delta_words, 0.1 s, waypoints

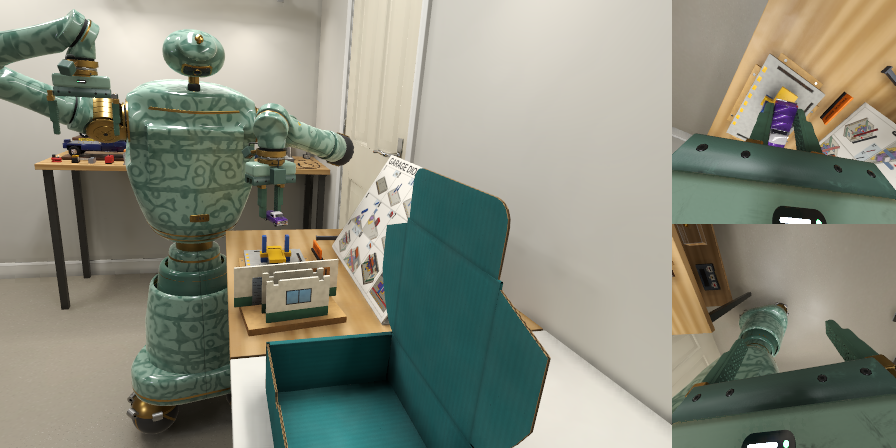R -573 114 1015, 0 100 0, -91 0 -42, 110. L -142 281 997, 0 100 1, 81 0 58, 29. Base. Camera 410, 2 29 96, 100 -6 0

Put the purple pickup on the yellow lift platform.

R right 0 L right 8 down 1 near 8 cw 13 close 5 B500500500
